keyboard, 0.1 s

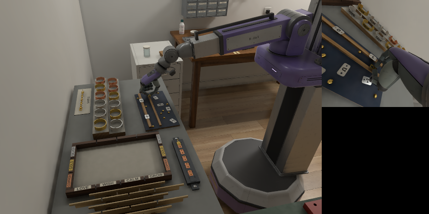R -63 627 1023, 0 100 0, -97 0 -25, 0, tips 18 36 104, 19 57 104, 7 35 81, -9 30 73, -17 31 65. Base. Camera 652, -1 56 83, 100 1 0

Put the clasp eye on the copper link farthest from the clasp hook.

> d1 r2 s2
